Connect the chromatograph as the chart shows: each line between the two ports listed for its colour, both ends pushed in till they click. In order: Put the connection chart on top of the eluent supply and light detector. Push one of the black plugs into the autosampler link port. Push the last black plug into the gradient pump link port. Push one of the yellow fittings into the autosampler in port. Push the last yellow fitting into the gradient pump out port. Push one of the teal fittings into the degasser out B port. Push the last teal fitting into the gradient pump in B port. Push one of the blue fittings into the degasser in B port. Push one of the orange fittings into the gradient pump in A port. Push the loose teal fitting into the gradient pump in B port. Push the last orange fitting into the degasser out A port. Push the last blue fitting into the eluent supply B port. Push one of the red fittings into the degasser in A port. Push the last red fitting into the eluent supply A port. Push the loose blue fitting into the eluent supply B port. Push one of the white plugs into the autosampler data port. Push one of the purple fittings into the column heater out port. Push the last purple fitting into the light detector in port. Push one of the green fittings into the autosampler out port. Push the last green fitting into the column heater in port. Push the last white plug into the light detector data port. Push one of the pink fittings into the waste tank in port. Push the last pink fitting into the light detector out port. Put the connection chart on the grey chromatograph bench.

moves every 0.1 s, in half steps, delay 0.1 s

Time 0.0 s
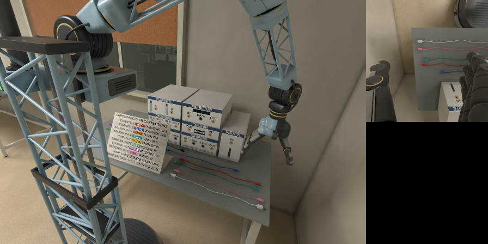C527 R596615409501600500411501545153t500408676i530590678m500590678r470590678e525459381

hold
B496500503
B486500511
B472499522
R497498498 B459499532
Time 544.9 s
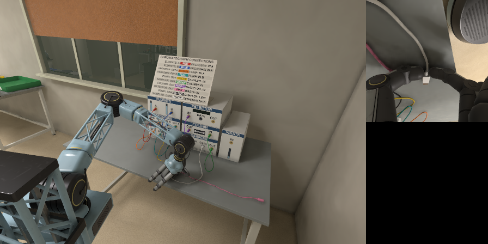C527 R489692451474595518425492434007t500483656i530625657m500513660r470621660e406595486

R497486500t500502502m500495500
R498480501t500504501m500495500
R500476500t500505500m500497500e493492498
R500474500t500505500
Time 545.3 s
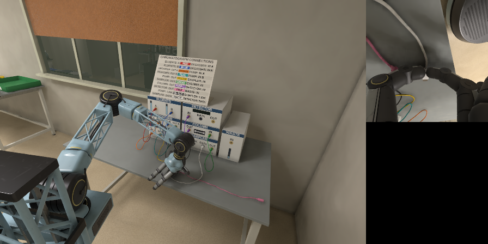C527 R489689451474595517425492434000t500486659i530625657m500507661r470621661e405593485

R500470500t500500499m500499499
R500464500t500504497i500497503m500492496r500502498
R500464500t500509494i500493506m500484490r500499500
R500476500t500515490i500493506m500477483r500496503
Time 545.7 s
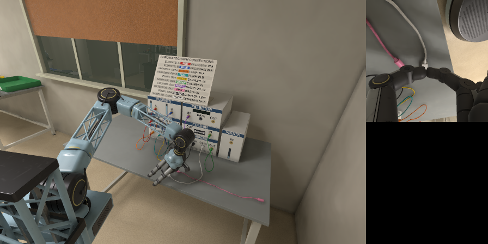C527 R489682452474595518425492434000t500488658i530622659m500506660r470619662e404589483

Rt500515490i500492506m500477483r500494504
R500500500i500492506m500477483r500495503
Ri500492506r500498502e500506503
Ri500492505r500501500
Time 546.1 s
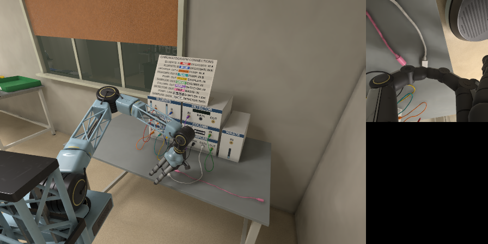C527 R489681451474595517425492434000t500489657i530612667m500505659r470607671e404589483

Ri500492505r500502499
Ri500493504
Rt500509494i500502499m500485489r500504497
Rt500498499i500513491m500501497r500507495
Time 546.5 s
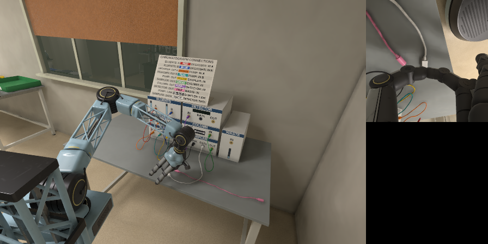C527 R489681451474595517425492434000t500489657i530605671m500505659r470609669e404589483

Rt500490501i500516489m500513501r500514488
Rt500490501i500514489m500514501r500512490
Ri500509493m500511502r500509492
hold
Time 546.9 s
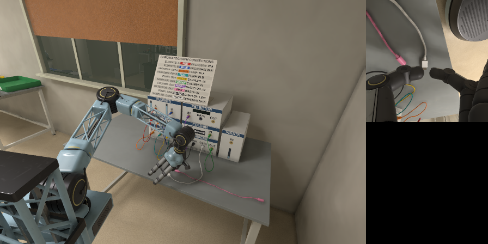C527 R489681451474595517425492434015t500480658i530622660m500518660r470620661e404589483

hold
R500502500r500505496
R498516501
R497534503500498500500r500502498
